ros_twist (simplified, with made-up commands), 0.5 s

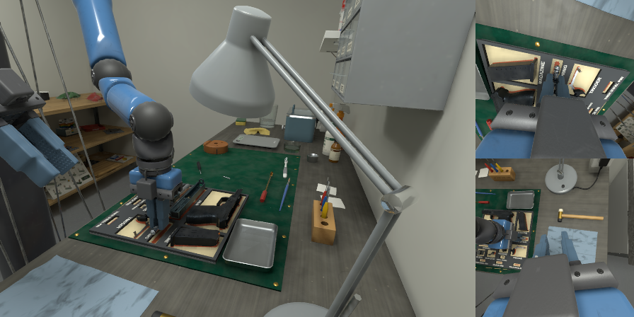R 468 -306 241, 62 15 -77, 24 -97 0, 27. L 485 -108 41, 1 0 -100, -100 -2 -1, 10. Base. Camera 765 -539 374, -23 91 -34, 96 26 5

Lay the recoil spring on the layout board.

right_twist: {linear: {x: 0.000, y: 0.000, z: 0.000}, angular: {x: 0.00, y: 0.00, z: 0.00}}
right_gripper: {position: 0.027}
left_twist: {linear: {x: 0.001, y: -0.004, z: -0.004}, angular: {x: 0.01, y: 0.01, z: -0.03}}
left_gripper: {position: 0.000}
cmd_vel: {linear: {x: 0.000, y: 0.000}, angular: {z: 0.000}}
